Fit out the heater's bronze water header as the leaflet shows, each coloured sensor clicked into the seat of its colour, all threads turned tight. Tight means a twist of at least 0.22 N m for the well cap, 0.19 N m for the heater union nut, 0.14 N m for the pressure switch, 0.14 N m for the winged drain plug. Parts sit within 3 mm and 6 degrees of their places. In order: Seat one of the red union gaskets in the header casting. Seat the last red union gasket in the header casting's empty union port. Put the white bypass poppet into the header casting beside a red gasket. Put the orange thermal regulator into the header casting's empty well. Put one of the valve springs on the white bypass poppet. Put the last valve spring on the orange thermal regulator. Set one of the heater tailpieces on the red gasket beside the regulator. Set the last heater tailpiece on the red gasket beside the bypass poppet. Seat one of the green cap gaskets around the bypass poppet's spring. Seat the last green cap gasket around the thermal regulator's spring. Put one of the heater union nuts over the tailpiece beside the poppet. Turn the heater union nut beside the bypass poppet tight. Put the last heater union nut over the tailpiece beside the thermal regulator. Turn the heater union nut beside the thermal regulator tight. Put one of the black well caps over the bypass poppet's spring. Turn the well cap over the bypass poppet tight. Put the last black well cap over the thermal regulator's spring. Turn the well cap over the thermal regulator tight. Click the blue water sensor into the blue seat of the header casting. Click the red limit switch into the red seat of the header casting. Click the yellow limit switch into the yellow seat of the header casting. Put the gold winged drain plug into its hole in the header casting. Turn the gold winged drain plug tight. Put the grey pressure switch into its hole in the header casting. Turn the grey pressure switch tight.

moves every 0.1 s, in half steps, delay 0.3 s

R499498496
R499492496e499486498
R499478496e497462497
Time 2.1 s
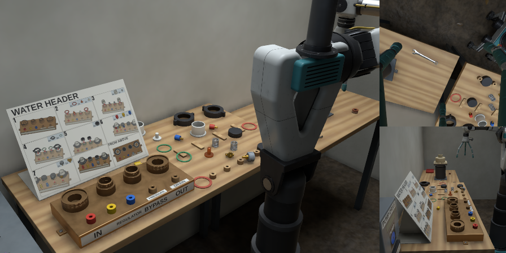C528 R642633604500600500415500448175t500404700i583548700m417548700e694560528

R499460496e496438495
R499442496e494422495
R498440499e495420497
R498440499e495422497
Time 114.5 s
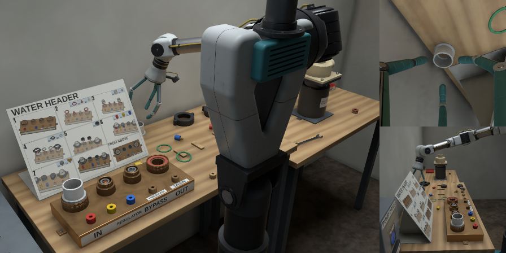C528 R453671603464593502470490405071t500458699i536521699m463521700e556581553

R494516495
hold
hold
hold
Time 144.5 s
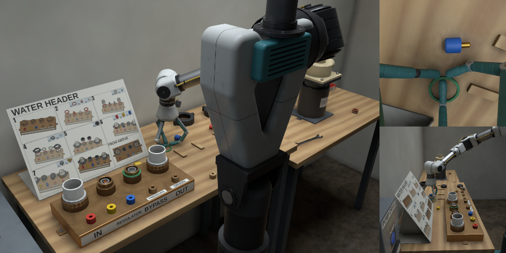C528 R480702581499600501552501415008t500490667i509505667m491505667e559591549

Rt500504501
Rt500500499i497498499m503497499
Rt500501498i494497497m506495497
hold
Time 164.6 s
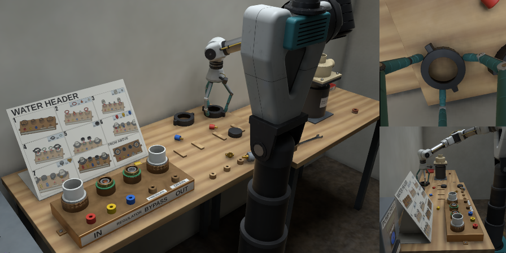C528 R530691653500600500400500506088t500450699i545526700m456525700e598582601

Rt500513498i482489497m518490497
Rt500518497i477487496m523486496
Rt500517498
R499486496
R499468496
R498438492i478487497e513470509
R498408486
R492400457
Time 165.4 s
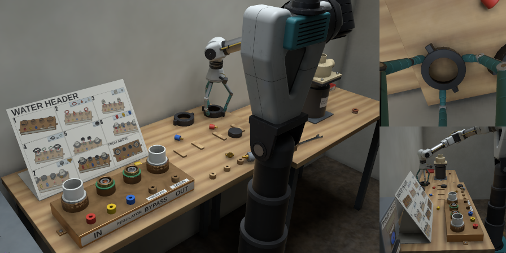C528 R530689653500600500400500506084t500453699i543525699m458524699e599581602

R481414414499500498500
R471440377
R467462364
R470476373e516492499
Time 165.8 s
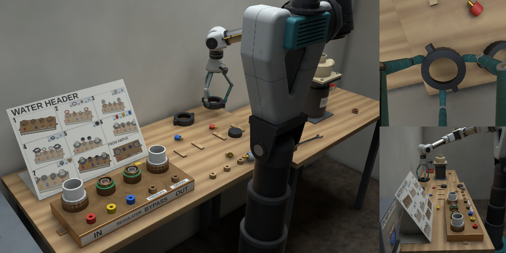C528 R528676647500600501400500506084t500453699i543525699m458524699e605575603

R475486391
R483490420
R490494451
hold
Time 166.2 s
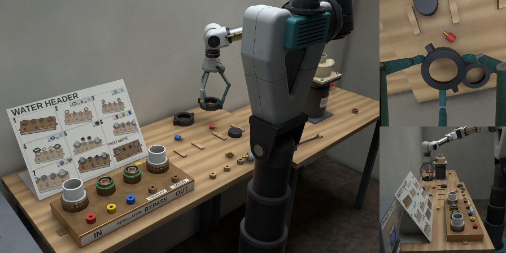C528 R523671627500600501400500506084t500453699i543525699m458524699e608573603

hold
hold
hold
hold
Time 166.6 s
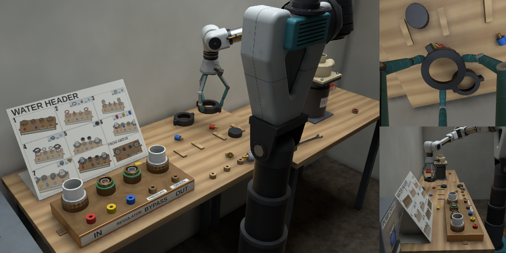C528 R522671621500600500400500506084t500453699i543525699m458524699e608573603

B500509500
B500525500
Ri477488497m523487496 B500540500
B500545500
B500540500
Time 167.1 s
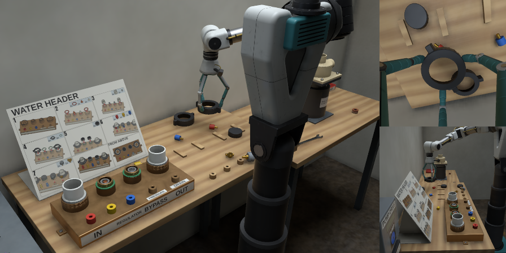C528 R521671620500600499400500506084t500453699i543525699m458524699e605573600

B500525500
hold
hold
hold
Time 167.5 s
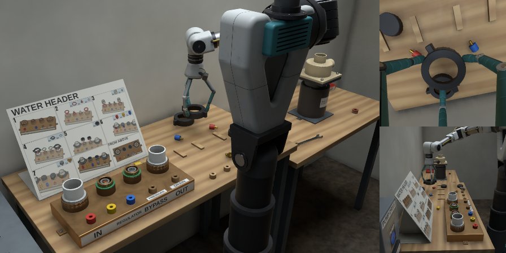C528 R504670606501600501400501506084t500453699i543525699m458525699e592573589

hold
hold
hold
hold
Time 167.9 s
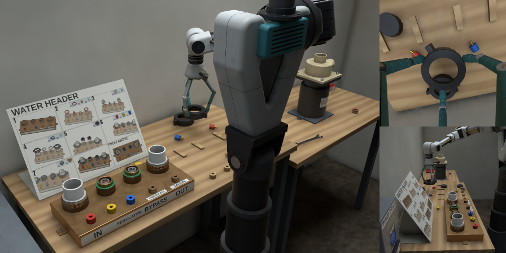C528 R509671610500600500400500507084t500453699i542525699m458525699e595573590

hold
hold
hold
hold
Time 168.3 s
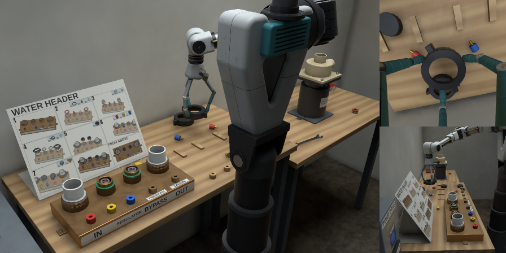C528 R506670608500600500400500506084t500453699i542525699m458525699e593573590

R493492477500474500500 B500500500
R483488455500446500500
R473482429500414500500
R469478413500394500500
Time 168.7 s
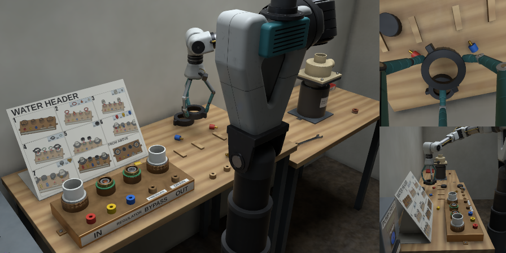C528 R507671608500600500400500504084t500453699i542525699m458525699e593573590

R466476406500382500500e474488505
R466476404499378498500e471486506
R465476402499378498500e464486506
R465478402498378499500e466488506
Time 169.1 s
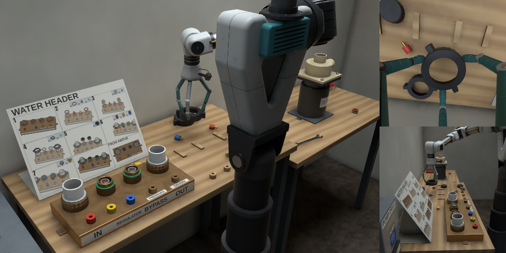C528 R503668598500600500408500460084t500453699i542525699m458525699e591573590

R465476402498376501500e462486505
R465478402498376499500
R465478402498376499500
R465478402498376499500
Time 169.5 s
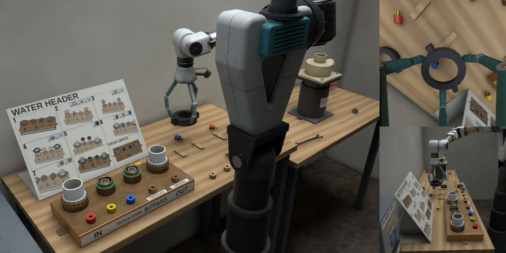C528 R497665582501600500454501411084t500453699i542525699m458525699e585571591

R465478402498376501500
R465476402498376501500e439484499
R463476402498376501500e435478498
R465478402498376501500
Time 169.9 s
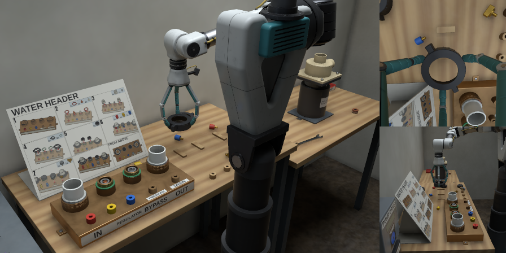C528 R491661565501600500531499405084t500453699i542525699m458525699e575569591

R465480402498378501500
R465480402498378501500
R465482402498376499500
R465484402498376499500
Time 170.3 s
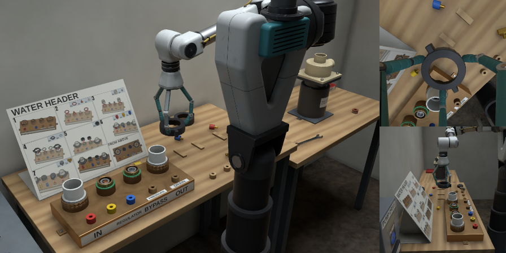C528 R485658551501600500580499440084t500453699i542525699m458525699e566566591

R465488402498378499500
R466494406498386501500
R474506426498412501500e437494477
R483520449498444501500
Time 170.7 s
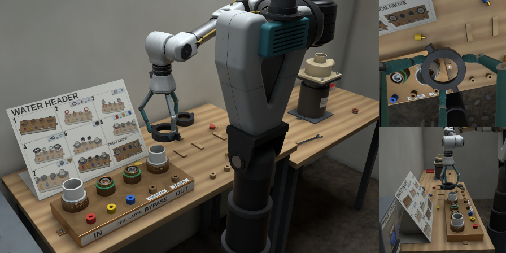C528 R480656536502600500600498505084t500453699i542525699m458525699e552564589

R492520473500472500500
hold
R498502494
hold
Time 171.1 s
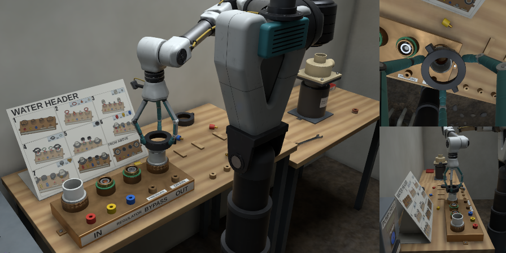C528 R476657524502600500587498550084t500453699i542525699m458525699e540563584

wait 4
R499498498
hold
Rt500515498m524488496
hold
hold
R497512497
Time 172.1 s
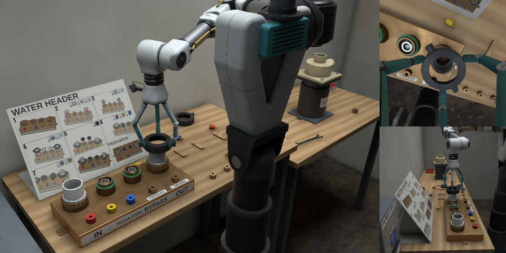C528 R475659524502600500585498552084t500454699i543525699m458525699e539564584

R497528497500498500500
R497542497
R497550497
R499552496
R499552498
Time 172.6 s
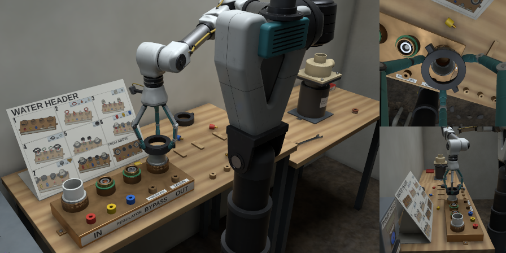C528 R475662524502600500585498553084t500454699i543525699m458525699e539566583

R501546498
R499536496
R499522496
Ri476489496m523487496
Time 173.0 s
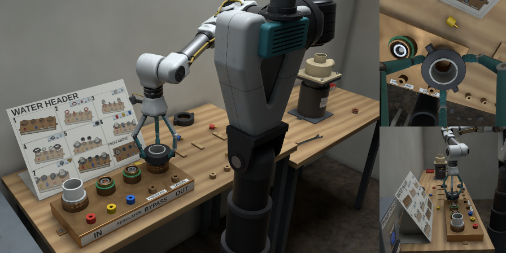C528 R475671524502600500585498553084t500454699i543525699m458525699e538571582

R499502498
hold
hold
R499502498500546500500t500513499i479488497m522488497
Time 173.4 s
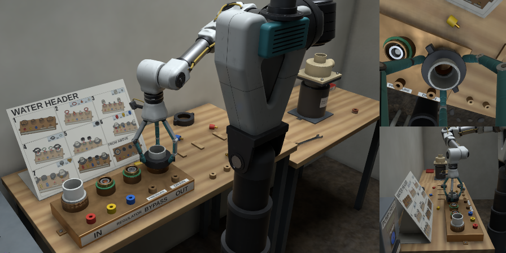C528 R475673524501600500585499553084t500454699i542526699m458525699e538573582

R500502500500592500500
R500502500500628500500t500512499i480489497m521488497
R500502500498642501500m520488497
R500504500498646501500i480490497
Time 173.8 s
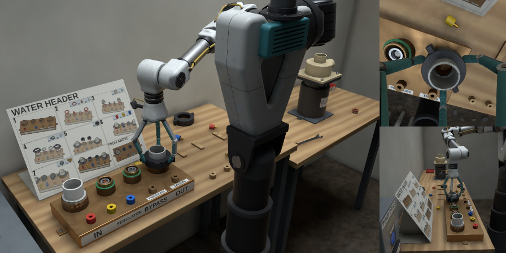C528 R475673524501600500590499543084t500454699i542526699m458525699e538574582

R500504500498648501500t500511499m520489497
R502502499500648500500
R502502499500648500500
R501502498498648501500
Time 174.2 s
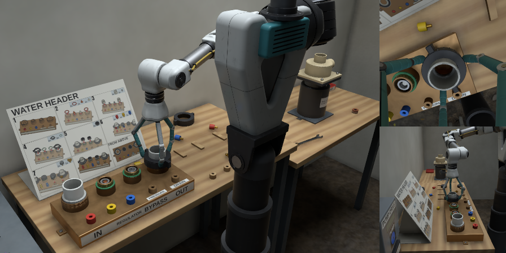C528 R475674524500600498591499459084t500454699i543526699m458526699e544583582

R503502497498648501500
R503502497498648501500e530550487
R503502497498648501500
R503502495498648501500
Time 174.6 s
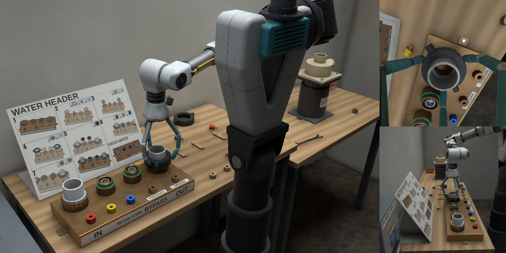C528 R475674525499600498533499405084t500454699i543526699m458525699e548591580

R503502495500648500500
R503504495500650500500
R500502494500650500500
R500502494501648502500
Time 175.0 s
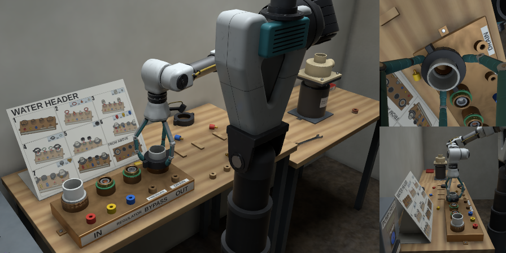C528 R475674525498600499453498412084t500453699i543526699m458525699e552599577

R500502494501648502500
R500502494501648502500e518560461
R498502494501648502500e512544469
R498502494501648502500i481491498m519490497e505526482
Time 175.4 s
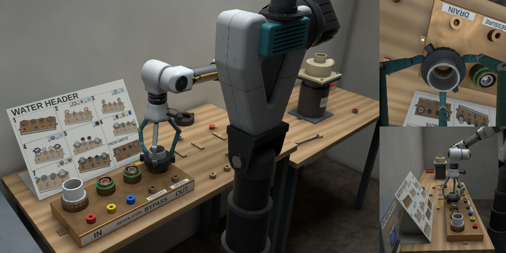C528 R476674524498600501404498474084t500453699i542526699m458525699e554610571

R498502494501648502500e499504496
R498502494501648502500e495494504
R496502495500648500500e493486510
R496502495500648500500e495496504
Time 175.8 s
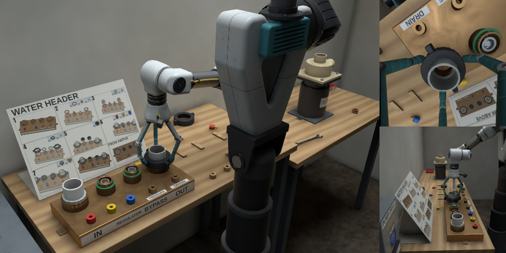C528 R476674524499600502415498553084t500453699i542526699m458525699e554615567

R497502497500642500500e497496503
R497502497501604502500i482489498
hold
hold
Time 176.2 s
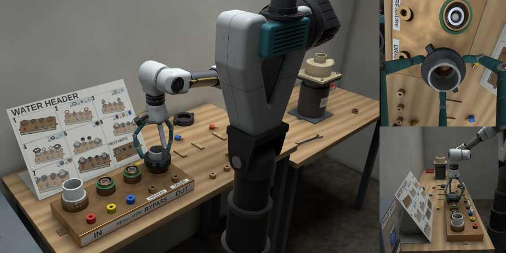C528 R475674524501600502480498598084t500454699i542526699m457525699e552614568

hold
hold
hold
Rt500506500i491495499m510495499
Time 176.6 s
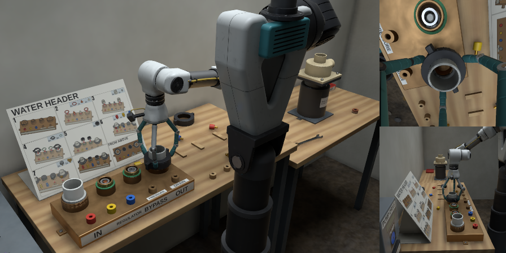C528 R475674524500600502505498600084t500454699i542526699m457525699e553614568

R499498496t500501500i500500501m500500501
R499484498498502501500t500499500i501500500m499500500
R501470502496494501500t500498500i501500500m499501500
R501462502496452501500t500497500i501500500m499500500e502462529
R501464502498406501500t500497500i502501500m498501500e495444539
R501480498500370500500t500495500i503501500e489436541
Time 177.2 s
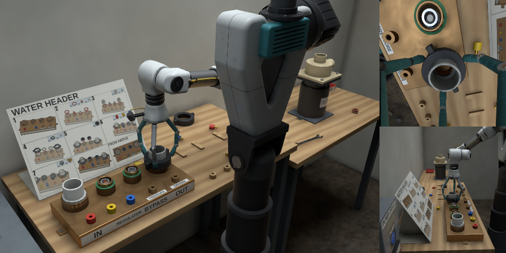C528 R475673524500600501505499600088t500452699i544527699m455526699e553614568

R499494498500354500500e488438539
R501500498500348500500t500498501
R501500498500346500500
R501498498500346500500
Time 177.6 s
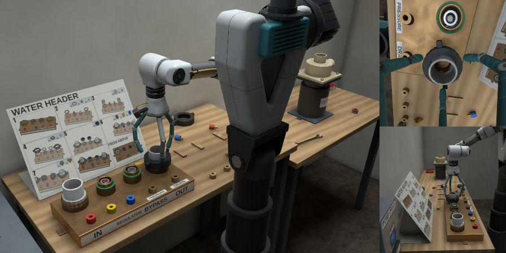C528 R475669524500600500447500585094t500447699i546527699m454527699e551605574

R499498498502344499500e486442525
R499498498502344499500
R499498496502344499500
R499498496499346498500
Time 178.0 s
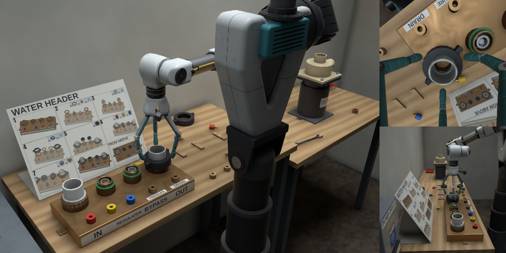C528 R475669524499600500401499515095t500446700i547527699m453527699e549596578

R499498496499346498500e486444517
R499498498499346498500
R499498498500346500500
R501498498500346500500
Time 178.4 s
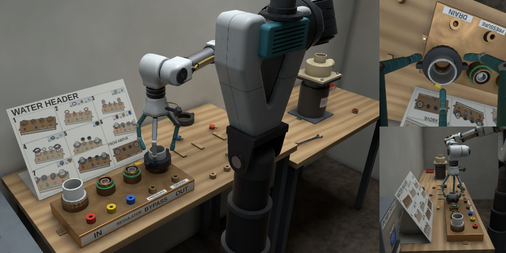C528 R475669524500600500424500435095t500446700i547527699m453527699e546587581

R501498498502346499500e484446509
R501498498502346499500
R499498498502346499500
R499498498500344500500
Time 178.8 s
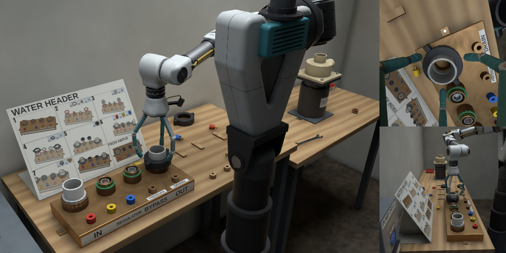C528 R475669524500600500501500400095t500446700i547527699m453527699e543579583

R499498498500344500500
R499498498500344500500
R499500496500346500500
R499502496502346499500e480452497
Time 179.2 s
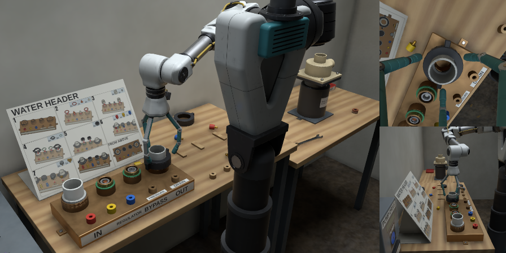C528 R475669524499600500577501436095t500446700i547527699m453527699e540571583

R499508498502350499500
R501520498502376499500
R501530498500408500500
R501526498500446500500
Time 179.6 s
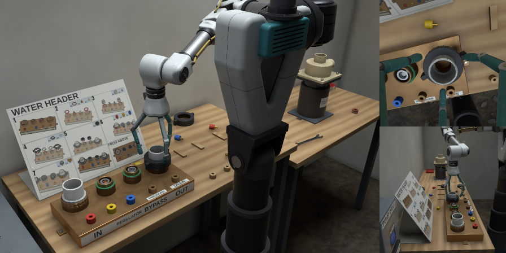C528 R475670524499600500599501516095t500446700i547527699m453527699e536563583

R499516498
hold
hold
Ri500499500
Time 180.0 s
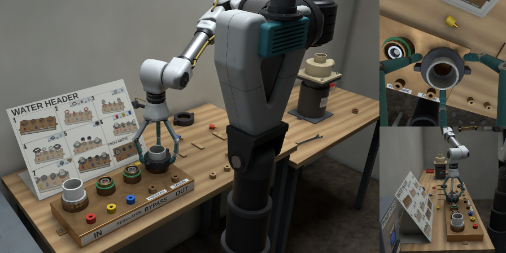C528 R475674524499600500584500554095t500446700i547527699m453527699e535563582

hold
R501498498500502500500t500505500i495497500m504497500
R501498498500504500500
R501498498500510500500t500505500m504497500
R499498498500514500500t500501500i500500501m504498500
R501498496500542500500t500505500i493497500m506496500
